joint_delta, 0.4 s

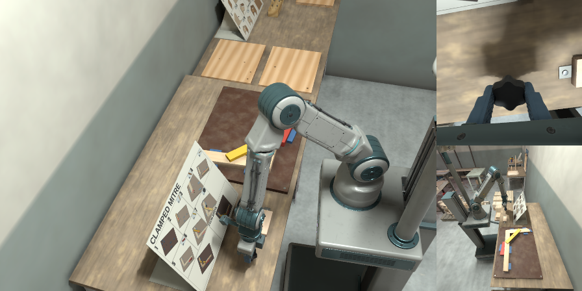R joints -18 40 20 128 -43 18 -95, 376 221 64, 0 0 -100, -17 -99 0, 39. Torso joints 614. Base. Camera 274 906 1346, 17 -65 -74, -98 -20 -5

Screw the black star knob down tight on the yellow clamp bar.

R639408586545564558420490 B500500500
